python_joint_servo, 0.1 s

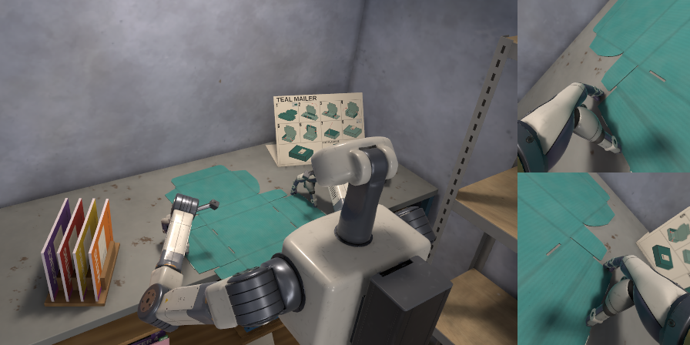R joints 39 15 15 71 16 -83 -24, 658 -400 860, -9 -1 -100, 99 10 -9, 96, tips 15 -12 123, 24 106 124, 6 107 125, -10 40 67, -22 39 59. L joints 45 19 -41 83 26 -80 31, 647 124 860, -9 1 -100, -99 10 9, 96, tips 15 12 123, 23 -106 124, 7 -102 126, -10 -40 66, -21 -39 59. Torso joints 701. Base. Camera -474 625 1923, 69 -49 -54, -53 -84 8
right.servo_j([0.677, 0.264, 0.258, 1.244, 0.272, -1.455, -0.422])
right.gripper.move(0.096)
right.move_thumb(0.015, -0.012, 0.123)
right.move_index(0.024, 0.106, 0.124)
right.move_middle(0.006, 0.107, 0.125)
right.move_ring(-0.010, 0.040, 0.067)
right.move_little(-0.022, 0.039, 0.059)
left.servo_j([0.785, 0.337, -0.723, 1.457, 0.452, -1.399, 0.536])
left.gripper.move(0.096)
left.move_thumb(0.015, 0.012, 0.123)
left.move_index(0.023, -0.106, 0.124)
left.move_middle(0.007, -0.102, 0.126)
left.move_ring(-0.010, -0.040, 0.066)
left.move_little(-0.021, -0.039, 0.059)
torso.move(0.701)
base.move(0.000, 0.000, 0.000)

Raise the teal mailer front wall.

right.servo_j([0.677, 0.268, 0.261, 1.290, 0.271, -1.515, -0.412])
right.move_index(0.024, 0.105, 0.124)
right.move_middle(0.006, 0.105, 0.126)
right.move_little(-0.021, 0.039, 0.059)
left.servo_j([0.808, 0.333, -0.715, 1.457, 0.472, -1.435, 0.528])
left.move_middle(0.008, -0.110, 0.125)
